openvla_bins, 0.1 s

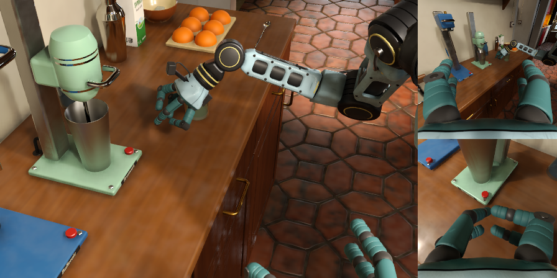R -114 -45 1100, -73 64 24, -29 -61 74, 0, tips 1 0 132, 19 13 106, -19 13 106, -19 -13 106. L 104 129 488, -47 -50 73, 88 -25 40, 112, tips 19 66 131, 19 -66 131, -19 -66 131, -19 66 131. Camera 755, 0 -77 -64

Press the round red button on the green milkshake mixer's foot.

128 128 128 128 128 128 0 128 128 128 128 128 128 128 128 128 128 128 128 128 128 128 128 128 128 255 128 128 128 128 128 128 128 128 128 128 128 128
